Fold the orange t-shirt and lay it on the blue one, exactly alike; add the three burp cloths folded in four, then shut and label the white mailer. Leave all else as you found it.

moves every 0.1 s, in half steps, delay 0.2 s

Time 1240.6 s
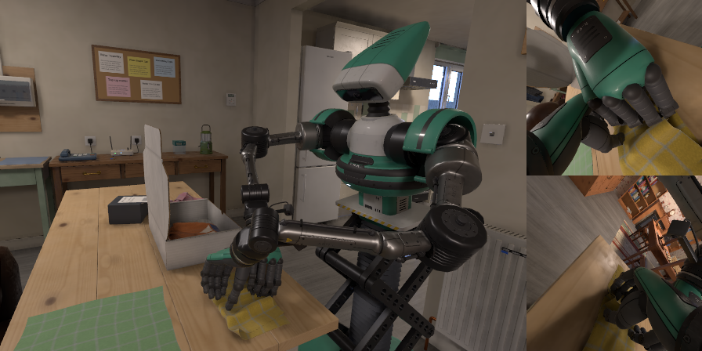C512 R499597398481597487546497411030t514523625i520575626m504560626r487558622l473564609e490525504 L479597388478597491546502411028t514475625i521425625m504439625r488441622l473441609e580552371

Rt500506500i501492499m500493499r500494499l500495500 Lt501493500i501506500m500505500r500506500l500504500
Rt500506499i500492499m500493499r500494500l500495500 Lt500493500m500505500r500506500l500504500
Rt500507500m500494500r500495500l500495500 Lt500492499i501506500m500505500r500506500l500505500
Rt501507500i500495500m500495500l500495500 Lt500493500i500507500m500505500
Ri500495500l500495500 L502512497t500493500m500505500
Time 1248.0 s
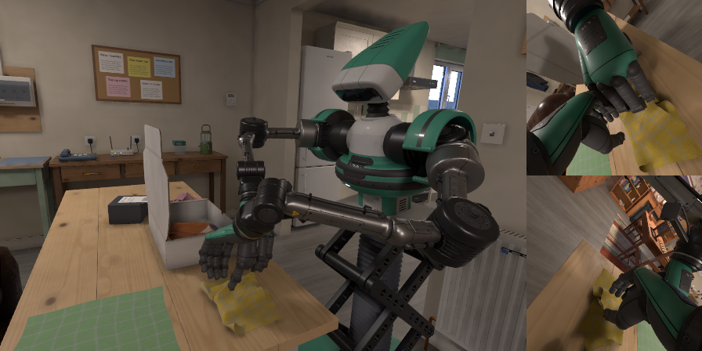C512 R494583401484598491535497406031t515523624i521568625m504569625r488568622l472570609e488516509 L480582383482598492557503418029t515476624i521432625m504432625r488432621l472430609e582548367

R474494517501524491500t500501500 L505494477505476496500
R474494517502524492500 L506494475505476496500
R474494517502526492500 L507494476505476496500
R472494518501526491500 L506494478505474496500
R472496516501528491500 L506496478505474496500
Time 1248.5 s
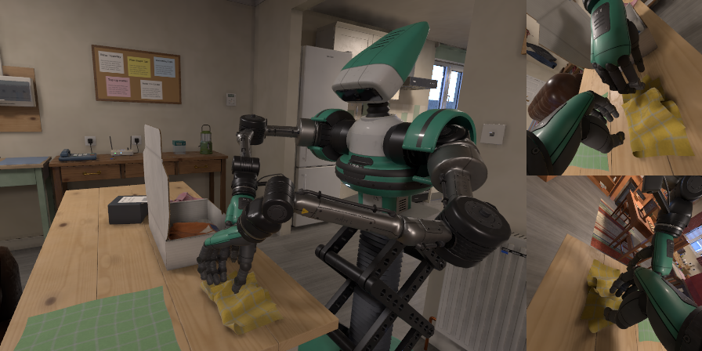C512 R488581406489599495512496401029t515525624i521568625m504569625r488569622l472571609e487514514 L481581377489599492574503432028t515475624i521432625m504432625r488431622l472429609e585547365

R471496513502528492500e500488507 L505498480506474494500e511490493
R474498508502528492500e501488503 L503498483506474494500
R476498504501528491500e501492503 L502498485505474496500
R477498500500528493500 L502500489507472497500
R477498495500528496500 L502500492505472499500
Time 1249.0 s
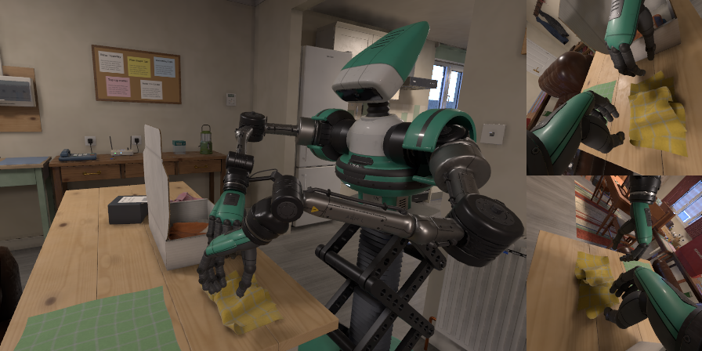C512 R480580409497600498486497401028t515525624i521568625m504569625r488569622l472571609e487512517 L483580371495600496588502453028t515475624i521432625m504432625r488431622l472429609e588545363

R480502495499526497500 L502502492505472499500
R478504494498526499500 L501502494505472499500
R478506494498526499500 L501504494504472500500
R478506494499526497500 L500506496504472500500
R479508492498526496500 L500508496504472500500
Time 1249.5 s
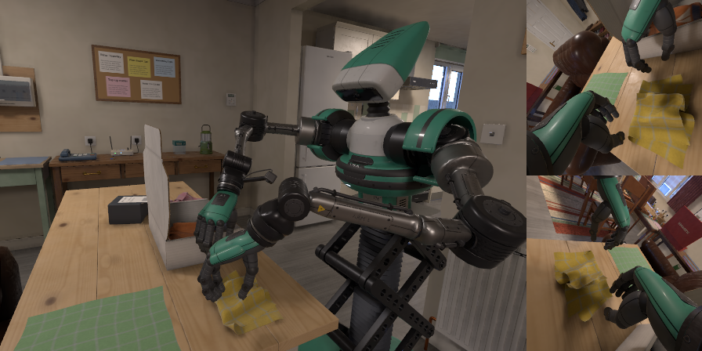C512 R474580409501600497461498408028t515525624i521568625m504569625r488569622l472571609e487511515 L483580369498600501597503478028t515475624i521432625m504432625r488431622l472429609e590545362

R479508492497526498500 L502510497503474499500
R481510493498524499500e503500483 L502510497503476499500
R484512492499522497500e504500481 L501512498505476499500
R485512493499522497500 L501514498505476499500
R487514494498522499500 L500514500503478499500
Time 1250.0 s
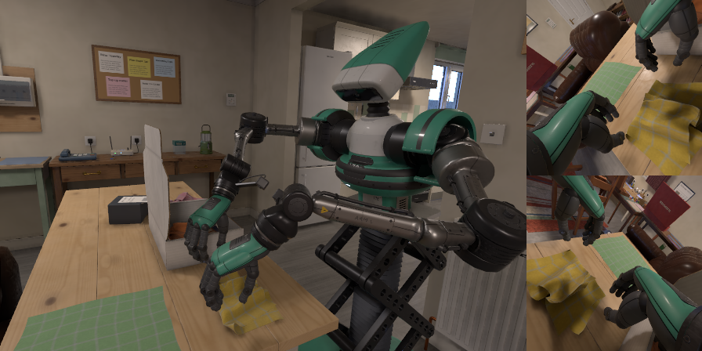C512 R469583407503600495440498420028t515525624i521568625m504569625r488569622l472571609e488513511 L483582368497600504600503503028t515475624i521432625m504432625r488431622l472429609e593547362

R491520492500518500500 L500518504502482501500
R493524489500514500500 L498524508500486500500
R498530487500510500500 L497532510500490500500
R501536491500506500500 L498536508500492500500
R501534494 L500534504
